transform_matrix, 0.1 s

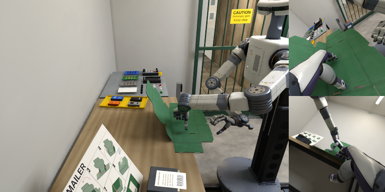R 357 135 820, 81 38 -43, 44 8 89, 65, tips 15 7 125, 21 87 125, 4 87 125, -12 87 122, -27 89 109. L 569 163 885, -7 -2 -100, -6 100 -2, 92, tips 15 8 124, 21 -97 127, 4 -101 125, -13 -102 122, -28 -101 104. Base. Camera 787 1167 1528, 1 -91 -42, -100 0 -3
right matrix: -0.378 0.440 0.815 0.357 0.920 0.077 0.385 0.135 0.106 0.895 -0.434 0.820; gripper: 0.065; thumb: 0.015 0.007 0.125; index: 0.021 0.087 0.125; middle: 0.004 0.087 0.125; ring: -0.012 0.087 0.122; little: -0.027 0.089 0.109
left matrix: -0.995 -0.063 -0.072 0.569 -0.062 0.998 -0.020 0.163 0.073 -0.015 -0.997 0.885; gripper: 0.092; thumb: 0.015 0.008 0.124; index: 0.021 -0.097 0.127; middle: 0.004 -0.101 0.125; ring: -0.013 -0.102 0.122; little: -0.028 -0.101 0.104
base: 0.000 0.000 0.000

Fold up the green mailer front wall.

right matrix: -0.383 0.441 0.812 0.369 0.917 0.080 0.390 0.134 0.107 0.894 -0.435 0.778; little: -0.027 0.090 0.109
left matrix: -0.996 -0.045 -0.071 0.569 -0.044 0.999 -0.019 0.158 0.071 -0.016 -0.997 0.861; thumb: 0.015 0.008 0.125; index: 0.021 -0.101 0.126; middle: 0.004 -0.102 0.125
